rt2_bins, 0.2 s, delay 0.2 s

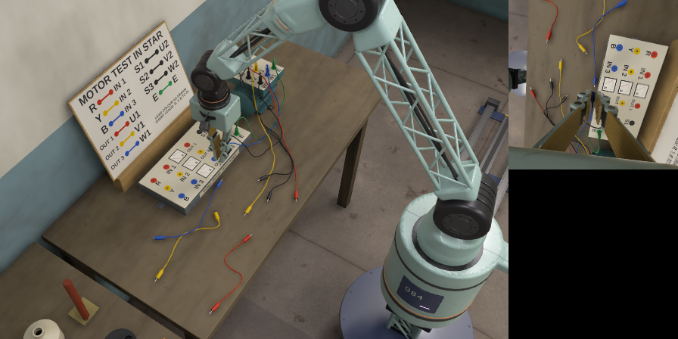R 152 -695 940, -3 1 -100, 6 -100 -1, 10. Base. Camera 1029 17 2281, -51 -35 -78, -55 83 -1

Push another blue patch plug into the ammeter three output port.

0 124 114 128 126 169 124 255 128 128 128
